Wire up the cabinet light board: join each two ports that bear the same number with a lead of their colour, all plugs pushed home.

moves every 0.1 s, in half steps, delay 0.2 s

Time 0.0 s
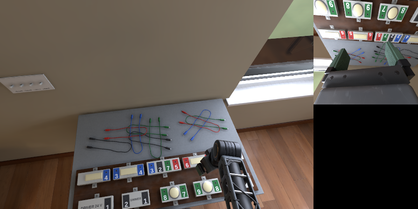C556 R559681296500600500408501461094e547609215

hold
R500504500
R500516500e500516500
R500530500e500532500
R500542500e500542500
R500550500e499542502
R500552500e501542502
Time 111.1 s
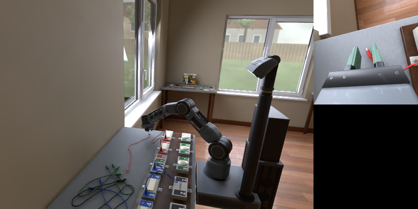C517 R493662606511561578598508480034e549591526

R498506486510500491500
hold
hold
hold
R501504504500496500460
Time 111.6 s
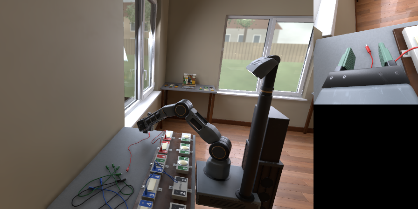C517 R491659599518547587598500480062e545592522

R503510508502490499500
R502518514503480501500
R504524518502474499500
R504526520500470500500
R504528518498472501500
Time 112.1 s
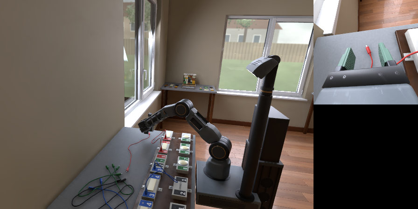C517 R491661601511545588599500488062e547591523

R504530513496478501500
R504530511496484501500
R503526509
R501522510500498500500
R500518506
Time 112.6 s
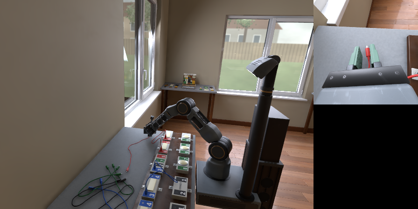C517 R492669605491547588599500511022e550590526

R499512504
hold
R501504502
R501504502500500500478
hold
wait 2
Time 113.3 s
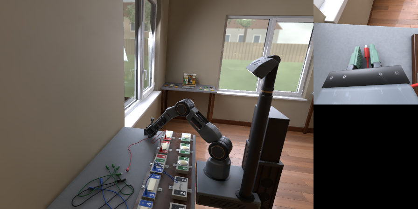C517 R492672607490546588599500512022e549592528

hold
hold
hold
hold
hold
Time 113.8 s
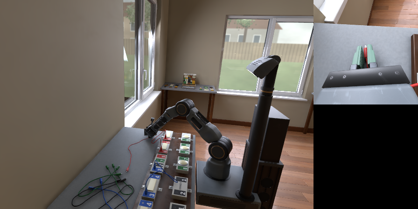C517 R493672607490546588599500511011e549592528

hold
R498498501
R498488501
R500470500497502503500
R503452497494508508500
R510438491489518518500
R514430485480528530500
R521424474473536538500
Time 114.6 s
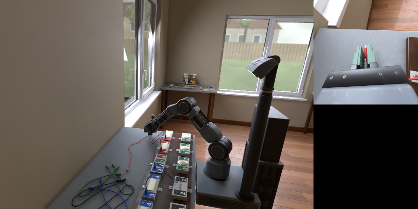C517 R493665606491549587600505507011e551589526

R525426467466538545500
R530428458464538550500
R535432453462538550500
R537442446459536549500
R539448441457534550500
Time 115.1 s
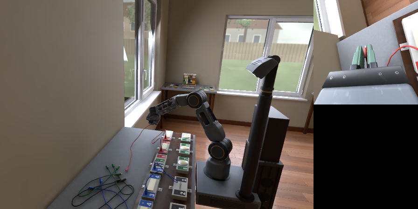C517 R500645597493569572586541468011e564576518

R544458435455534549500
R547470432452534545500
R548488427451534543500
R548504427451536542500
R547524432449538536500
